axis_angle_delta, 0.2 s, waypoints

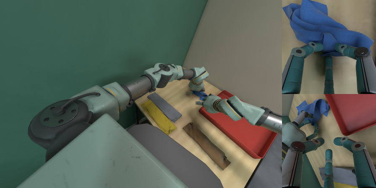R 591 -37 100, 57 30 -77, -80 -3 -60, 25, tips 0 -21 147, 18 11 147, -18 10 147. L 743 37 26, 43 -13 -89, 17 -96 22, 31, tips 0 23 147, 20 -12 147, -20 -12 147. Base. Camera 87 48 591, 49 41 -77, 64 -77 0

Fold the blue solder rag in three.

right position: 0.0 0.0 0.0; gripper: 2.6; index: 0.0 0.0 0.0; middle: 0.0 0.0 0.0
left position: -0.3 0.1 -0.1; gripper: 2.2; thumb: 0.0 -0.5 0.0; index: -0.5 0.3 0.0; middle: 0.5 0.3 0.0
base: 0.0 0.0 0.0
